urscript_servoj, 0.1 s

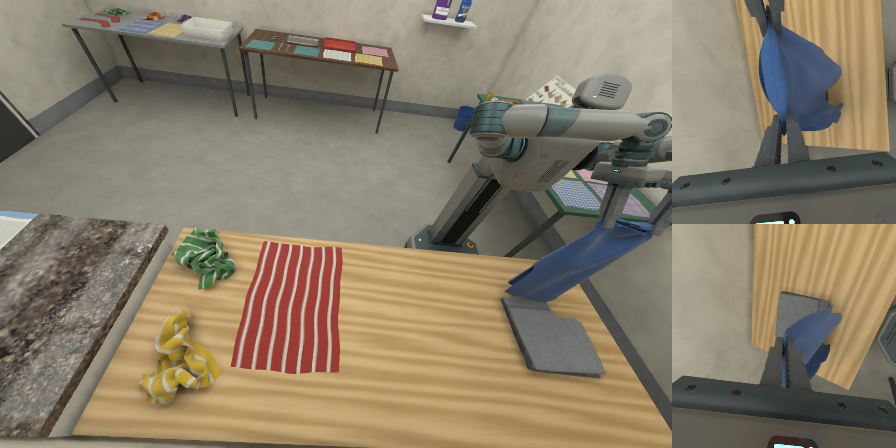R joints 129 41 -90 114 -79 85 -17, 574 -146 1281, 49 14 -86, -87 0 -50, 6. L joints 138 21 -104 106 107 -70 -10, 577 -2 1281, 48 -17 -86, -87 1 -49, 9. Torso joints 692. Base. Camera 1069 -957 1752, -63 5 -77, -5 99 11
servoj([2.2498, 0.7087, -1.5756, 1.9836, -1.3854, 1.4777, -0.2903]) # right
rq_move(242) # right
servoj([2.4165, 0.3752, -1.8065, 1.8467, 1.8674, -1.2150, -0.1767]) # left
rq_move(237) # left
set_torso([0.692])
set_base([0.000, 0.000, 0.0000])

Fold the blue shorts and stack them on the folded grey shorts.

servoj([2.2112, 0.7145, -1.5923, 2.0092, -1.4327, 1.4480, -0.2745]) # right
rq_move(245) # right
servoj([2.3841, 0.3810, -1.8267, 1.8817, 1.8154, -1.1806, -0.1431]) # left
rq_move(245) # left
set_base([0.000, 0.000, 0.0002])
